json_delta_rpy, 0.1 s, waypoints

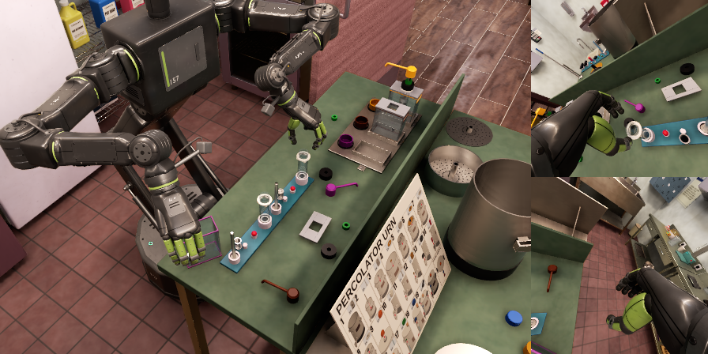R 541 -398 264, 1 0 -100, 93 -37 1, 50, tips 15 14 124, 21 79 125, 4 80 125, -12 80 122, -27 82 109. L 473 94 170, 1 1 -100, -90 -44 -1, 46, tips 15 -16 125, 24 -77 125, 6 -77 126, -10 -40 66, -22 -39 59. Base. Camera 1033 -722 1066, -45 52 -73, 76 65 -1

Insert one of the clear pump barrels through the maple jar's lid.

{"right": {"position": {"x": -0.1, "y": 0.5, "z": 0.2}, "grip": 0.53, "thumb": {"thumb_x": 0.1, "thumb_y": 0.6, "thumb_z": 0.3}, "index": {"index_x": 0.0, "index_y": -0.6, "index_z": 0.1}, "middle": {"middle_x": 0.0, "middle_y": -0.3, "middle_z": 0.0}, "ring": {"ring_x": 0.0, "ring_y": 0.7, "ring_z": 0.0}, "little": {"little_x": 0.0, "little_y": 0.1, "little_z": 0.0}}, "left": {"position": {"x": -0.2, "y": -2.8, "z": -6.0}, "rotation": {"roll": -0.1, "pitch": 0.0, "yaw": 0.2}, "thumb": {"thumb_x": 0.1, "thumb_y": 0.9, "thumb_z": 0.0}, "index": {"index_x": 0.0, "index_y": -0.2, "index_z": 0.0}, "middle": {"middle_x": 0.0, "middle_y": -0.9, "middle_z": 0.0}, "ring": {"ring_x": 0.0, "ring_y": 0.0, "ring_z": -0.3}, "little": {"little_x": 0.2, "little_y": 0.0, "little_z": -0.2}}, "base": {"forward": 0.1, "left": 0.4, "turn_left": 0.0}}
